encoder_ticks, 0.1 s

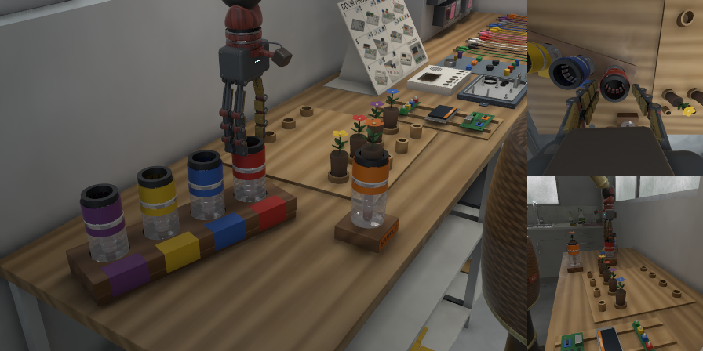R joints -37 25 29 83 0 43 16, 521 376 172, 0 0 -100, 37 -93 0, 70. Torso joints 295. Base. Camera -304 927 614, 72 -51 -47, -59 -81 -3
1622,2334,2373,2997,2048,2534,2229,70,295,0,0,2048

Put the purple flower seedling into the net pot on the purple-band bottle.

1624,2320,2367,3001,2049,2548,2227,70,295,0,0,2048
